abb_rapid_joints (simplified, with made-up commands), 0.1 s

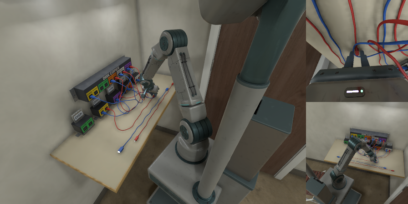R joints 28 30 12 117 -65 34 112, 511 -244 22, 13 -48 -87, 96 27 0, 20. Torso joints 472. Base. Camera -93 442 676, 52 -58 -62, -77 -64 -4
MoveAbsJ [27.7,29.7,11.9,117.1,-65.0,33.9,112.1], v10, fine, tool0;
g_MoveTo 19.8;
Set_torso [472.0];
Set_base [0.0,0.0,0.0];

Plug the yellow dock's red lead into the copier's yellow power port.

MoveAbsJ [27.3,30.4,11.9,116.3,-64.9,34.2,112.1], v40, fine, tool0;
